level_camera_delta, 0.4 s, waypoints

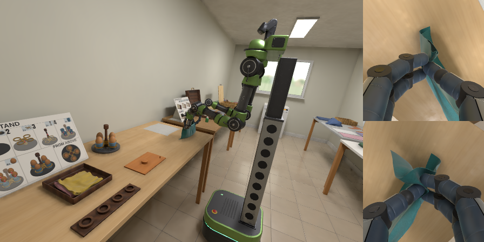R 185 443 1634, -14 99 7, 98 13 16, 0, tips 0 -7 145, 12 4 146, -12 3 147. L 87 444 1444, -15 99 7, -45 -13 88, 0, tips 0 8 145, 12 -3 146, -12 -3 146. Base. Camera 1381, 3 26 97, 99 -11 0

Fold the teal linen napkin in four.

R520525490506497509501t500523487i500483492m500481490 L520525490504504510500t500476487i500517491m500518490 B500500500
